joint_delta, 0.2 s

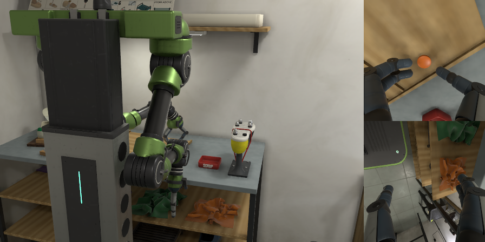R joints 0 -49 136 0 -105 0, 181 -221 769, 37 0 -93, 93 0 37, 126, tips 0 -75 146, 12 74 147, -12 74 147. L joints -23 32 67 21 -65 148, 655 -59 835, -1 0 -100, 62 -79 0, 42, tips 0 30 129, 12 -29 130, -12 -28 131. Torso joints 593. Base. Camera -1051 -589 1498, 92 27 -29, 28 -96 1

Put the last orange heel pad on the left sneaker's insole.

Rt500500500i500500500m500500500 L499496472502534486500t500500500i500500500m500500500 B500500500
